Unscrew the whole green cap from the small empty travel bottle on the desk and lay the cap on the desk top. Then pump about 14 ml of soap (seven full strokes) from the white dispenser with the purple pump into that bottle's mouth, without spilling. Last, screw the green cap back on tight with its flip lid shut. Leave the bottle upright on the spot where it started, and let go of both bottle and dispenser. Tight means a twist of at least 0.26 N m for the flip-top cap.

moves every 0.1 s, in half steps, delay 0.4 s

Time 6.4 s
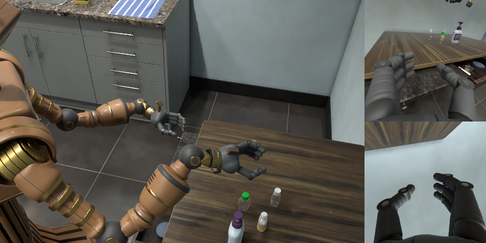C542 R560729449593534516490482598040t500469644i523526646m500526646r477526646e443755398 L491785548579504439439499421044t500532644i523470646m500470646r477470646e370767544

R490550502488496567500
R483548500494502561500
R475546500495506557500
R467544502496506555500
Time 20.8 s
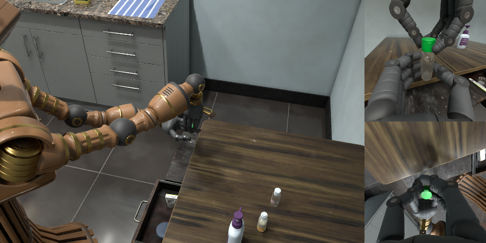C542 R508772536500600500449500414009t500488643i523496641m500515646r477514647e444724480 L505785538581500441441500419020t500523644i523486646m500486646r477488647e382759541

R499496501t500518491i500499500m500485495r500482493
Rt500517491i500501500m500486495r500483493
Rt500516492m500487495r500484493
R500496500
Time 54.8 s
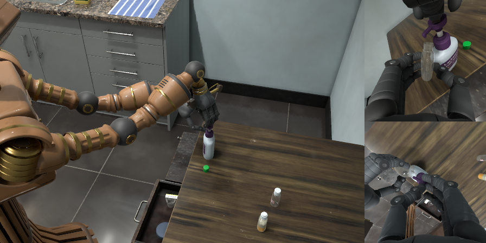C542 R522752525524596489558477422000t500493645i523502646m500507648r477502646e445723480 L522772541574547452434545440019t500523644i523486646m500486646r477488647e398741541

R499520499
R497524497t500504498i500498499m500495498r500499499
R500528500t500506497i500497499m500493497r500497499 L500500500
R504534499m500493497 L503502500
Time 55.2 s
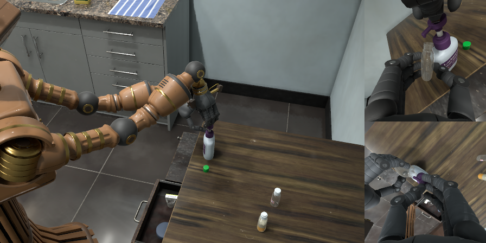C542 R523752525524596489558477422000t500493645i523502646m500507648r477502646e445723480 L523772541574547452434544440019t500523644i523486646m500486646r477488647e398741541

R503534497
R503528497
R503524497 L503502500
R503512497 L506504500500500500500
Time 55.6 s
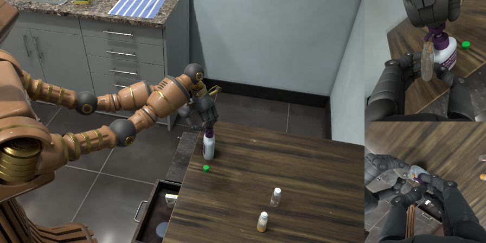C542 R522755525525596490557477422000t500496643i523501646m500508648r477501645e444725479 L522772541575547453434545440019t500523644i523486646m500486646r477488647e397741541

R501498499 L504504501
R501486499
R501482499t500504499m500491497
R501488499 L500498500
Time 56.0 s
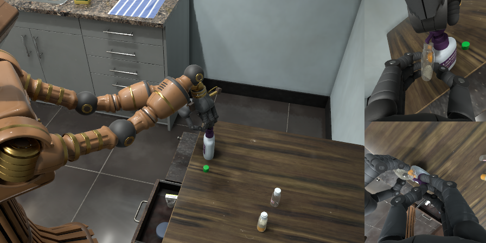C542 R522756525525596489557476422000t500496642i523500645m500509647r477499645e444725479 L522772540575547452434545440019t500523644i523486646m500486646r477488647e398741541

hold
hold
hold
hold
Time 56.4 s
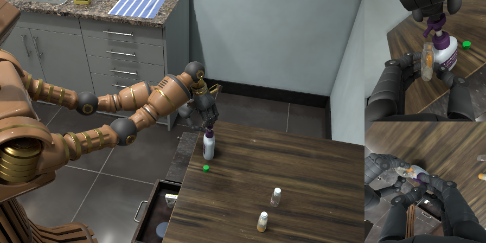C542 R522753525524596489558477422000t500495643i523500645m500508647r477499645e445723480 L522772541575547452434545440019t500523644i523486646m500486646r477488647e398742541

hold
hold
Rt500502499i500502500m500493498r500502500
Rt500499500i500503501m500495499r500503501
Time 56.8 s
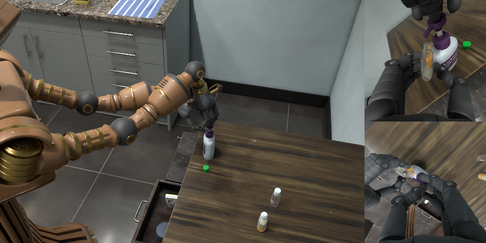C542 R522753525524596489558477422000t500495643i523500645m500508647r477499645e445723480 L522772541575547452434545440019t500523644i523486646m500486646r477488647e398742541

hold
hold
Rm500496498
hold
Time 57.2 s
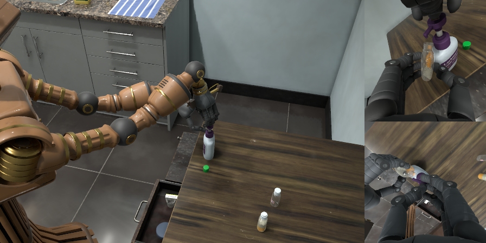C542 R522753525524596489558477422000t500495643i523500645m500508648r477500645e445723480 L522772541575547452434545440019t500523644i523486646m500486646r477488647e398742541

hold
hold
hold
hold
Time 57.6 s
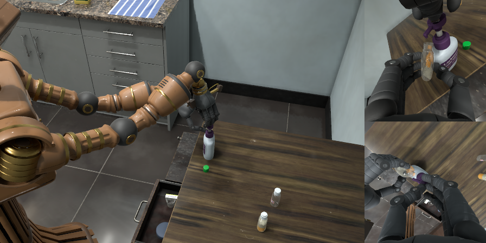C542 R522753525524596489558477422000t500493644i523502646m500507648r477502646e445723480 L522772541575547452434545440019t500523644i523486646m500486646r477488647e398742541

hold
hold
hold
hold
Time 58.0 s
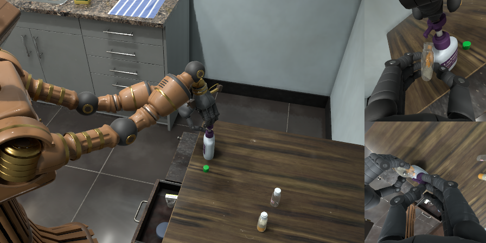C542 R522753525524596489558477422000t500493644i523502646m500507647r477502646e445723480 L522772541575547452434545440019t500523644i523486646m500486646r477488647e398742541

hold
R499500499500486500500 L494500500
R499502499500476500500 L492500500
R499510499500482500500
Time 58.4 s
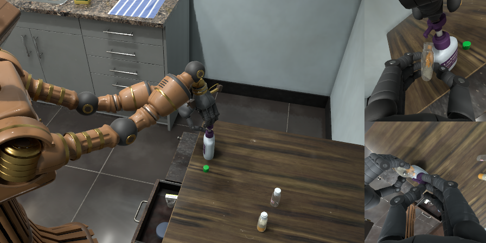C542 R522753525524596489558477422000t500493644i523502646m500507647r477502646e445723480 L522772541575547452434545440019t500523644i523486646m500486646r477488647e398742541

R500518497
R500524497t500504499i500499500m500495498r500499500
R500528500t500506498i500497499m500493497r500498499 L501500501
R501532501
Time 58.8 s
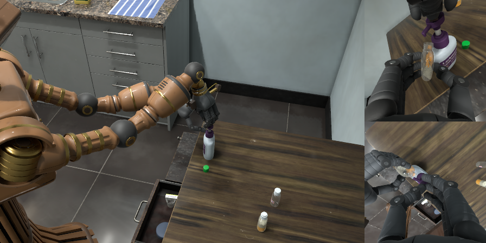C542 R523753525526596492566477428000t500493644i523502646m500507647r477502646e445725479 L521773541574547452434545440019t500523644i523486646m500486646r477488647e397743541

R503534500
L501502501
hold
R503526500m500490497
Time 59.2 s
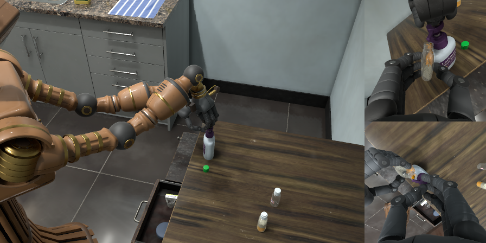C542 R522755525526596493567476429000t500496642i523501646m500509648r477501645e444727478 L521772540575547452434545440019t500523644i523486646m500486646r477488647e397743540

hold
R501526499 L504502499
hold
hold
